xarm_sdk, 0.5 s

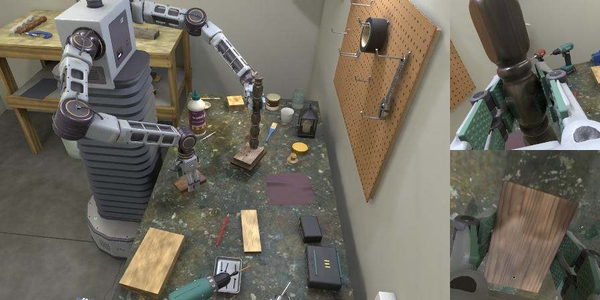R 464 -398 880, 1 1 -100, -66 75 0, 75. L 728 -167 1131, 19 -98 0, -98 -19 -2, 38. Camera 722 -1436 1914, -8 77 -63, 99 11 1
right.set_servo_cartesian([464.3, -397.9, 879.8, 180.0, 0.7, -138.9])
right.set_gripper_position(573)
left.set_servo_cartesian([727.6, -166.6, 1130.7, -99.2, -89.0, -160.1])
left.set_gripper_position(291)

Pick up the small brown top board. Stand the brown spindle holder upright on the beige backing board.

right.set_servo_cartesian([453.1, -464.7, 887.0, 180.3, 0.9, -118.0])
right.set_gripper_position(455)
left.set_servo_cartesian([727.6, -167.3, 1130.6, -80.8, -89.0, -178.5])
left.set_gripper_position(153)
